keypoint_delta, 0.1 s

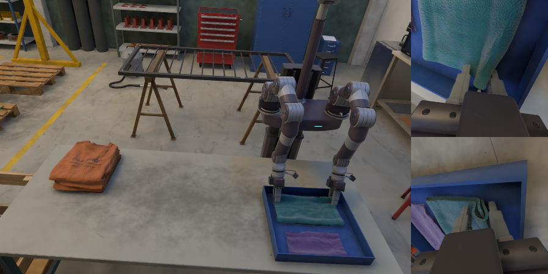R 430 1094 994, 4 91 -41, 5 41 91, 32. L 729 1094 986, -5 91 -41, 4 41 91, 32. Base. Camera 1952, 3 58 81, 100 -5 0

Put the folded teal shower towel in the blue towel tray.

R499499498500500500500500500 L500499498500500500500500500 B500500500
